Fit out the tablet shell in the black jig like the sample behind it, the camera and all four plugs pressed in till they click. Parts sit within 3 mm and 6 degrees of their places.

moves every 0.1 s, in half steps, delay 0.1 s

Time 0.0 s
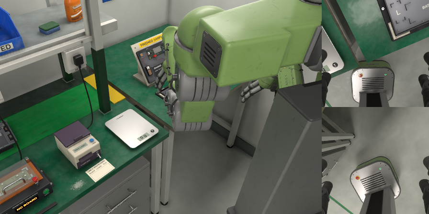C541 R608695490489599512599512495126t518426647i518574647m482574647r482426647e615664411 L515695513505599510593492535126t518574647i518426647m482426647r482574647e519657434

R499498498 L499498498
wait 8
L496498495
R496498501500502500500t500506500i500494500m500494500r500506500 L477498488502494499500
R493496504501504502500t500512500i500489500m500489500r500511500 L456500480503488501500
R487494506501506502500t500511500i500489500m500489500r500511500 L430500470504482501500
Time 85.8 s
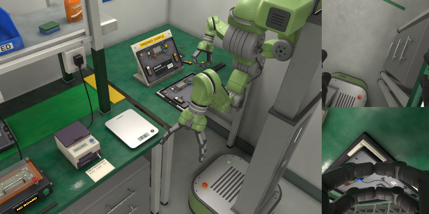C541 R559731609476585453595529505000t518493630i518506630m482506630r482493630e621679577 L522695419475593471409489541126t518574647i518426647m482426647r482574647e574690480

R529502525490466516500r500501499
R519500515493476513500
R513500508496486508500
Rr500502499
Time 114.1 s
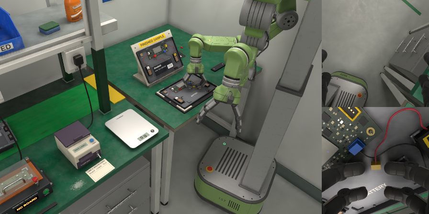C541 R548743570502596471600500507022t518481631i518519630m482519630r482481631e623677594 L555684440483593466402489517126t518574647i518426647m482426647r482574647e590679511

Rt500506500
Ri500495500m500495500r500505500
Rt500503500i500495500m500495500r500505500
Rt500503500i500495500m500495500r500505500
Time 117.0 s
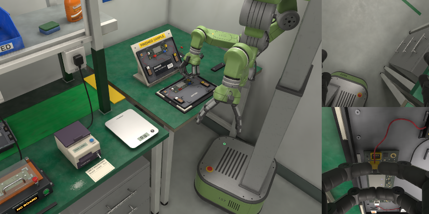C541 R538737588480596480571500429006t518489631i518511631m482507630r482494630e628679595 L555684440483593466402489517126t518574647i518426647m482426647r482574647e590679511

R502500499500500500500
hold
Re498512501
R500504500505500496500t500505497i500492495m500494497r500506497
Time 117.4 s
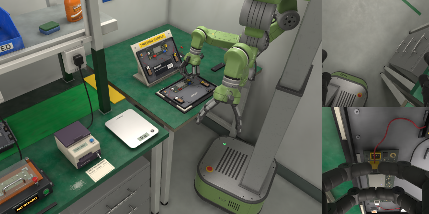C541 R539737587480596480571500429006t518489631i518511631m482507630r482494630e628680595 L555684440483593466402489517126t518574647i518426647m482426647r482574647e590679511

R499514498511498488500t500508495i500488492m500490494r500509494
R499520496514498485500i500487492r500510494
R501522496513498488500t500509494i500486492m500489494r500511494
R501516496508500491500
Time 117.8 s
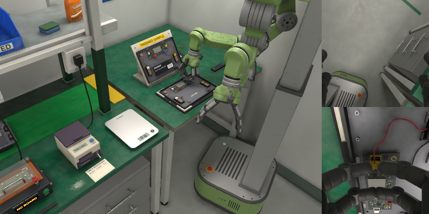C541 R538740587487598487571500430006t518489631i518511631m482506629r482494629e623680595 L555684440483593466402489517126t518574647i518426647m482426647r482574647e590679511

R502512499
R502516499t500511493i500484490m500487492r500513491
R502526499t500513492i500481488m500485489r500515489
R504528499t500514492i500479487m500482488r500518487
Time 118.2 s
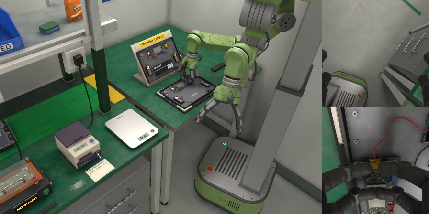C541 R538742587490599490571500430007t518489630i518512630m482506629r482495630e621680595 L555684440483593466402489517126t518574647i518426647m482426647r482574647e590679511

Rt500515491i500476485m500481486r500519485
R504516499t500517490i500474483m500479484r500521483
R504504499i500473482m500478483r500522482
R504500499t500517489
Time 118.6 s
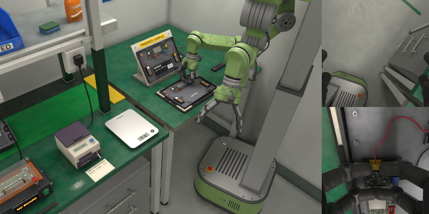C541 R538742587490599491571501430007t518489630i518512630m482505629r482495629e621680595 L555684440483593466402489517126t518574647i518426647m482426647r482574647e590679511

hold
hold
Ri500474482m500479485r500521484
Rt500509495i500486492m500489493r500511493
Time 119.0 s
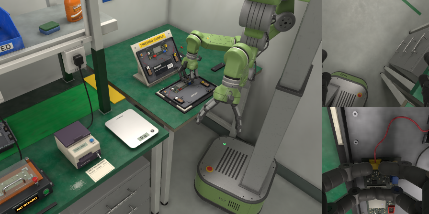C541 R538742587490599490571500430006t518489630i518512631m482505629r482495629e622680595 L555684440483593466402489517126t518574647i518426647m482426647r482574647e590679511

Rt500500499i500499500m500499500r500501500
Rt500499500i500501500m500501500r500499500
Rt500498500i500502500m500501500r500499500
Rt500497500i500503500m500502499r500499499
Rt500496500i500504500m500503499r500497499
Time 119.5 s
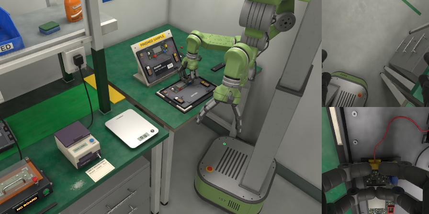C541 R538742587490599490571500430009t518488630i518512631m482507630r482493630e622680595 L555684440483593466402489517126t518574647i518426647m482426647r482574647e590679511

Rt500494500i500504500m500508500r500492500
R501498502t500497500i500502500m500507501
Rt500500501r500494501
Rm500503501
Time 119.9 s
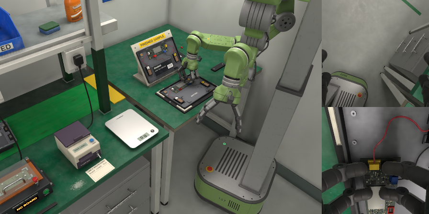C541 R538743587490599490571500430018t518483630i518516631m482513630r482487630e622680595 L555684440483593466402489517126t518574647i518426647m482426647r482574647e590679511

hold
hold
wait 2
R502496499503500497500
R502490499506500494500
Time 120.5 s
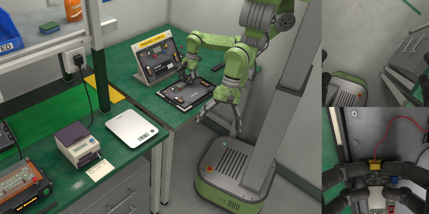C541 R538743587490599490571500430016t518484631i518516631m482516630r482484630e622680595 L555684440483593466402489517126t518574647i518426647m482426647r482574647e590679511

R500486500511500488500
R500490500514500485500
R499494498511498488500
R502498499506500494500
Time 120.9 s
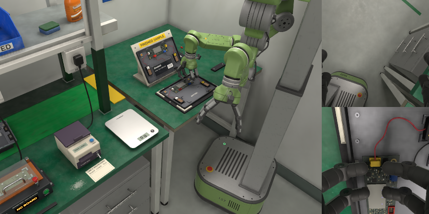C541 R538740587499600498571500430016t518484631i518516631m482516630r482484630e616678593 L555684440483593466402489517126t518574647i518426647m482426647r482574647e590679511

hold
R503500501500500500500
hold
R503484501t500494499i500506500m500506500r500494500
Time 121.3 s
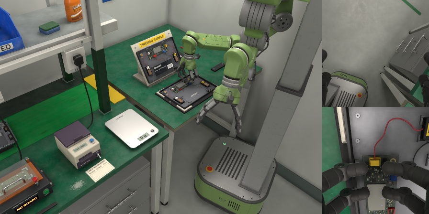C541 R538740587500600500571500430016t518484631i518516631m482516630r482484630e615677593 L555684440483593466402489517126t518574647i518426647m482426647r482574647e590679511

R503462503t500489500i500511500m500512500r500488500
R508454527501512504500t500484502i500516502m500516502r500484502
R517462560504530507500t500487503i500514503m500514503r500486503
R525476586505542511500r500491503
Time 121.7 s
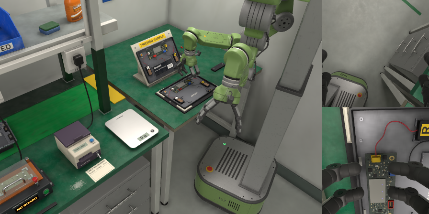C541 R539733591498600500567501426042t518470632i518528632m482529632r482472631e618676594 L554684440483593466402489517126t518574647i518426647m482426647r482574647e590679511

R527486600506548513500m500504502r500496502
R528494602506550513500
R526496603505548515500
R526496603505548515500
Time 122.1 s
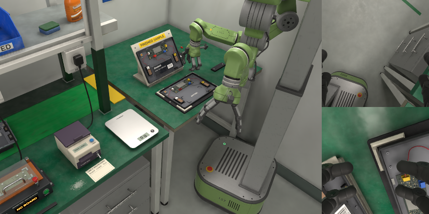C541 R544731612490599506537509407053t518465634i518534634m482535634r482465634e627679597 L555684440483593466402489517126t518574647i518426647m482426647r482574647e590679511

R527494605503550516500
R526494603502550518500
R526494603502548518500
R520496603498550515500
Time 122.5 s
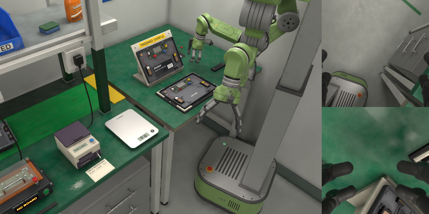C541 R549729634481597512500512401053t518465634i518535634m482535634r482465634e632681598 L555684440483593466402489517126t518574647i518426647m482426647r482574647e590679511

R505498603494552514500
R480506596490554507500
R452510586485554498500
R429514575480552490500
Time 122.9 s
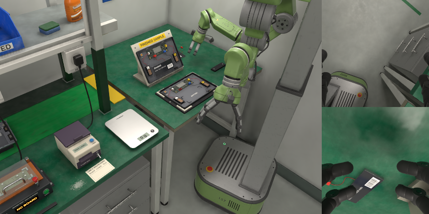C541 R548730655479597514462505408053t518465634i518535634m482535634r482465634e622680606 L555684440483593466402489517126t518574647i518426647m482426647r482574647e590679511

R415518564479550486500
R417516555482546483500
R423512549484540484500
R439508538489534487500
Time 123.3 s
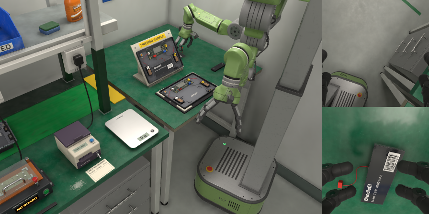C541 R531734669494600504432499427053t518465634i518535634m482535634r482465634e596668624 L554684440483593466402489518126t518574647i518426647m482426647r482574647e590679511

R458504526493524492500
R477502513497514497500
hold
R500500500500500500500
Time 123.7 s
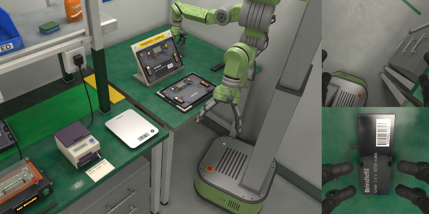C541 R523736674500600500421500439053t518465634i518535634m482535634r482465634e586660631 L554684440483593466402489518126t518574647i518426647m482426647r482574647e590679511

hold
hold
hold
hold
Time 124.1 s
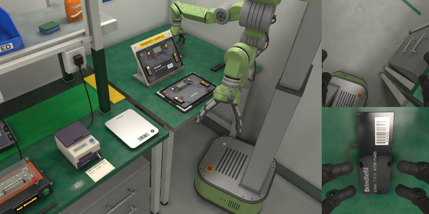C541 R523736674500600500421500439053t518465634i518535634m482535634r482465634e586659631 L555684440483593466402489517126t518574647i518426647m482426647r482574647e590679511

R505518496500502500500
R506536494500504500500
R506540492
R503532497503502501500
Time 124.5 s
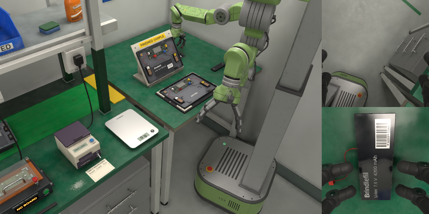C541 R524741673500600499420500440053t518465634i518535634m482535634r482465634e585660631 L555684440483593466402489517126t518574647i518426647m482426647r482574647e590679511

R503528497
R503520497
R502508499
R502502499
